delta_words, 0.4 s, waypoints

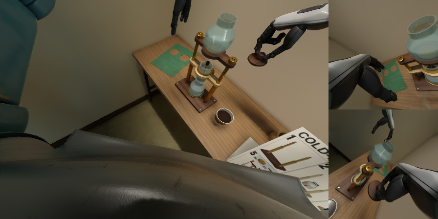R 325 244 323, 0 100 0, -53 0 85, 7, tips 15 32 124, 15 63 125, 6 45 62. L 56 227 465, -1 100 0, -48 0 -88, 78, tips 15 0 125, 21 -93 126, 4 -93 125. Base. Camera 1350, 0 90 44, 100 0 0

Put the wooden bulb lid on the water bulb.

R left 73 up 117 away 29 cw 15 close 7t502509497i501492497m500500500 L right 0 open 1t500500500i500500500m500500500 B500500500
